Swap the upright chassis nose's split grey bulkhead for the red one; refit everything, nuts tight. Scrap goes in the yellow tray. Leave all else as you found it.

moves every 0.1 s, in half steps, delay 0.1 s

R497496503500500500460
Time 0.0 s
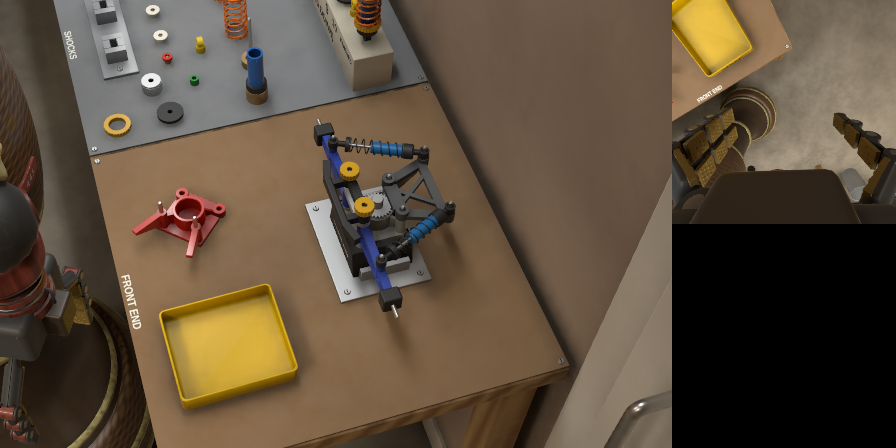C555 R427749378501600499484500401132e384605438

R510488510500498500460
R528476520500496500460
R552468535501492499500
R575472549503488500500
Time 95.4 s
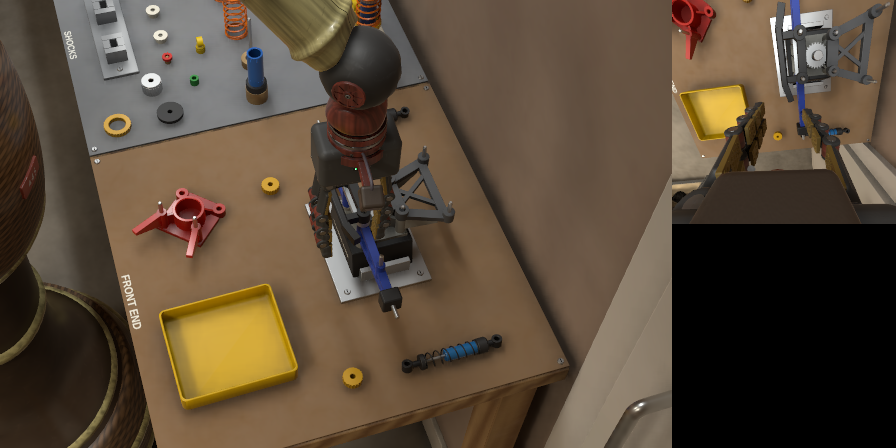C555 R507755436501600499597499524055e426622460

R496504575
R495512551501496499500
R496514527
R496508510
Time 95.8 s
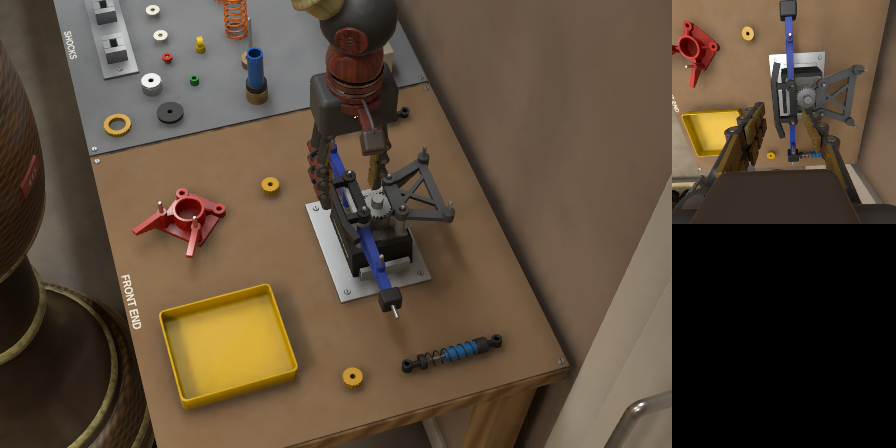C555 R506756452501600499596499529055e425620468

hold
hold
hold
hold
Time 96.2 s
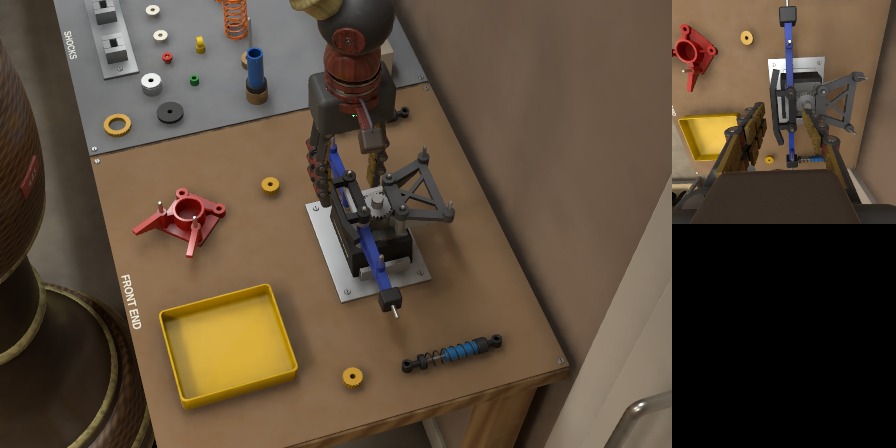C555 R506757453501600500596499529055e426621469

hold
R497498497
R497498494
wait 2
R497496500
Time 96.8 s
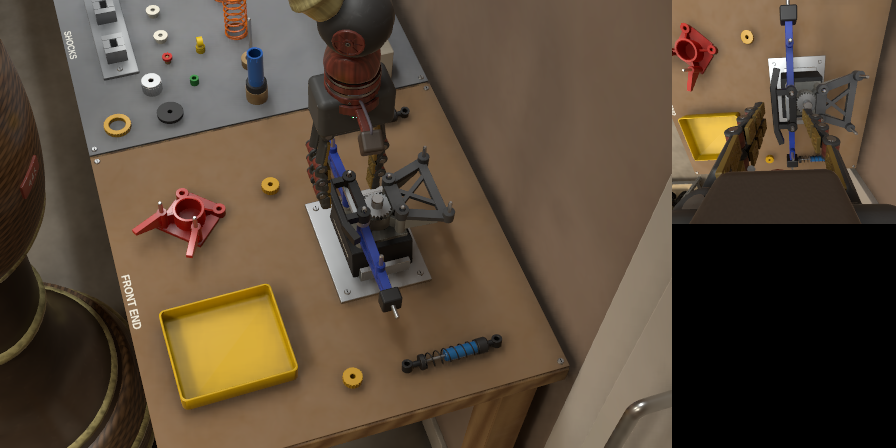C555 R506758453501600500596499529055e426621468

R497498500
R497510500500498500500
R496522501
R496526501
R499522499501500499479
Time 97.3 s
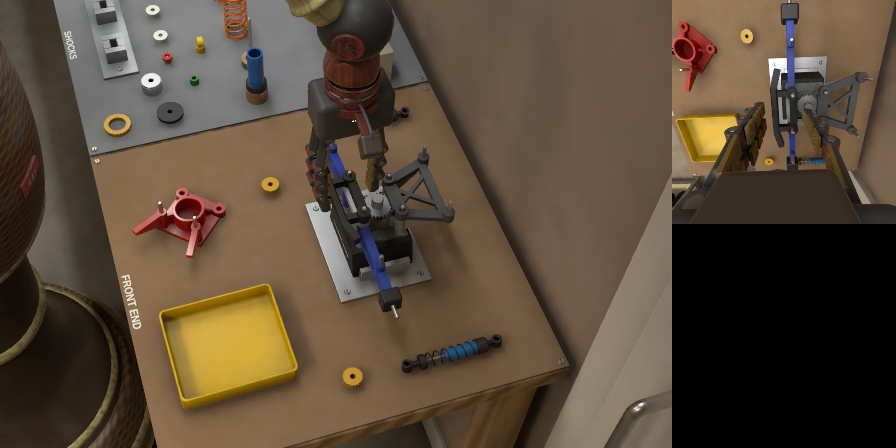C555 R506760453501600500595499530055e427622468

R499512499
R497504500
hold
hold
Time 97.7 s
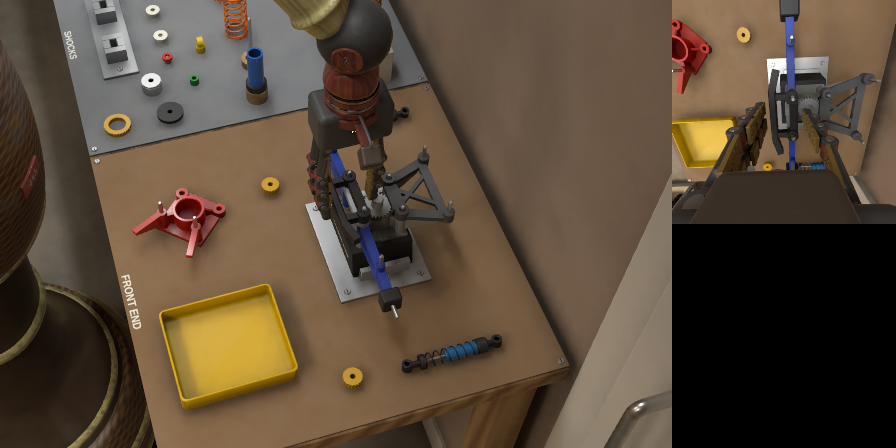C555 R506764453502600501595498530050e428624468

hold
hold
hold
R497496497500500500492
